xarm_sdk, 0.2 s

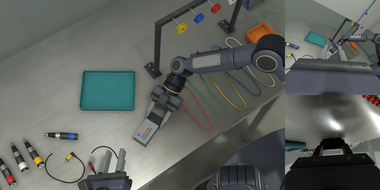R 417 283 866, -37 69 -63, -88 -47 0, 55. L 279 486 1135, 78 -56 -29, -44 -81 39, 32. Camera -26 545 2075, 41 -20 -89, -46 -89 -1
right.set_servo_cartesian([416.9, 282.5, 866.3, 179.8, 51.1, -62.1])
right.set_gripper_position(423)
left.set_servo_cartesian([279.1, 486.2, 1134.7, 126.0, -60.9, 22.0])
left.set_gripper_position(250)

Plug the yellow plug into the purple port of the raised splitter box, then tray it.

right.set_servo_cartesian([416.9, 282.4, 870.4, 179.8, 51.0, -62.1])
right.set_gripper_position(345)
left.set_servo_cartesian([282.5, 485.6, 1133.0, 133.7, -62.7, 14.7])
